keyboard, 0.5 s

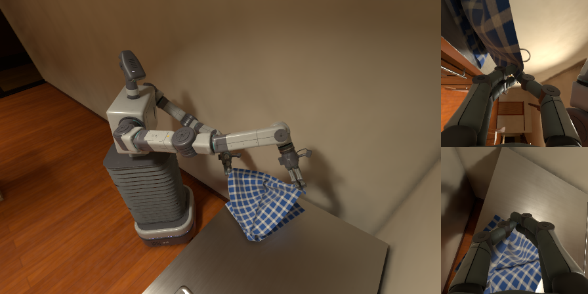R 290 657 544, 37 79 -48, -37 -35 -86, 0, tips 0 -5 146, 12 1 146, -12 9 148. L 0 729 700, 10 -3 -99, -2 -100 3, 0, tips 0 10 147, 12 -5 147, -12 -5 147. Camera 1747, -4 63 77, 100 6 0

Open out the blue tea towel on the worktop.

R> a10 r84 s44 k9 q2 l14 L> d29 r106 w7 i1 q7 l13
